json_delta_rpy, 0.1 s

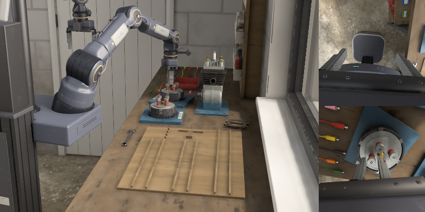R 632 -358 97, 0 0 -100, -87 -49 0, 25. L 377 -20 291, 0 0 -100, 0 -100 0, 110. Base. Camera -1390 -1011 668, 90 31 -31, 33 -94 0

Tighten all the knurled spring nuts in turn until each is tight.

{"right": {"position": {"x": 0.7, "y": 0.3, "z": -0.4}, "rotation": {"roll": 0.0, "pitch": 0.1, "yaw": -0.4}, "grip": 0.00}}
